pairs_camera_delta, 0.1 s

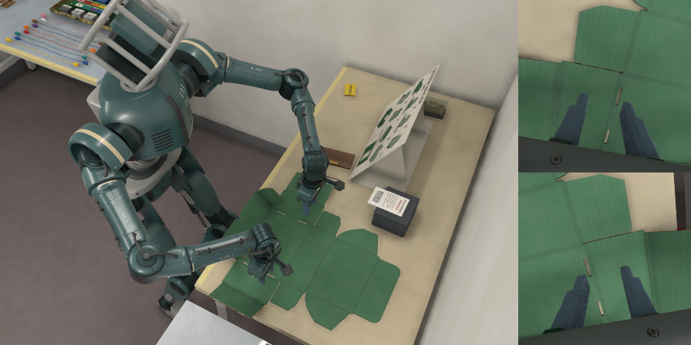R 20 297 1443, 5 62 79, -50 70 -51, 38. L 163 109 1593, 1 66 75, -51 65 -57, 38. Base. Camera 1361, -4 -64 -77

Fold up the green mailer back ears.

R: position x=+22 y=+36 z=-21 rotation rx=+2.0 ry=+0.7 rz=-1.4 grip=+3 | L: position x=+48 y=+4 z=+6 rotation rx=-2.3 ry=-0.3 rz=+1.0 grip=+3 | base forward=+0 left=+0 turn_left=+0.0
